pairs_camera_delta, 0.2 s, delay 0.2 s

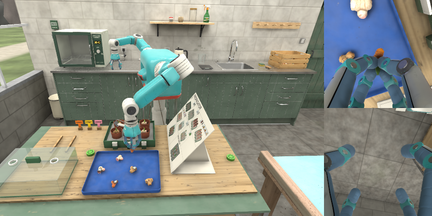R -425 -375 1740, -2 89 45, -46 39 -80, 80, tips 0 -46 123, 46 0 123, 0 47 123, -47 0 123. L -144 188 931, -1 90 44, -35 -42 84, 4, tips 0 8 123, 8 0 123, 0 -9 124, -10 0 123. Base. Camera 692, 2 -90 -45

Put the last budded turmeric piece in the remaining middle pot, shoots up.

R: position x=+0 y=+0 z=+0 grip=-1 thumb thumb_x=+0 thumb_y=+0 thumb_z=+0 index index_x=+0 index_y=+0 index_z=+0 middle middle_x=+0 middle_y=+0 middle_z=+0 ring ring_x=+0 ring_y=+0 ring_z=+0 | L: position x=-26 y=-70 z=+85 rotation rx=-0.3 ry=+35.7 rz=+18.3 grip=-4 thumb thumb_x=+0 thumb_y=-4 thumb_z=-2 index index_x=-5 index_y=+0 index_z=-3 middle middle_x=+0 middle_y=+7 middle_z=-3 ring ring_x=+6 ring_y=+0 ring_z=-3 | base forward=+0 left=+0 turn_left=+0.0
